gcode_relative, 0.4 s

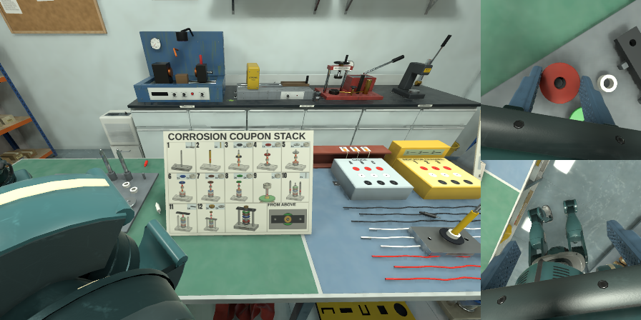R 335 -110 449, 0 0 -100, 0 -100 0, 110. L -74 891 41, -2 49 -87, 100 1 -1, 47. Base. Head 44 34. Camera 93 62 502, 60 57 -56, 69 -72 0

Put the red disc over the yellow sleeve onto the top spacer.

T2 G91 G1 X23.8 Y-12.8 Z71.8 A-3.7 B-0.2 C1.7 S37.7
